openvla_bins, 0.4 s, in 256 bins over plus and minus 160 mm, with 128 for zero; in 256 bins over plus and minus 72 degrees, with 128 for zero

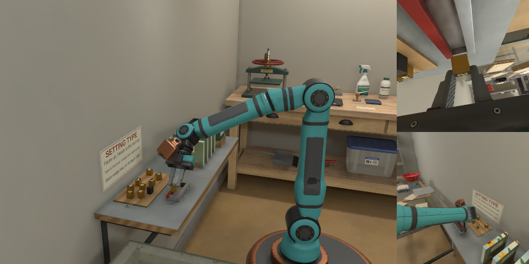R -96 207 1439, -23 87 -44, 95 11 -30, 24. Base. Camera 738, 1 -94 -33

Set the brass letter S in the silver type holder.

128 143 133 128 128 128 0 128 128 128
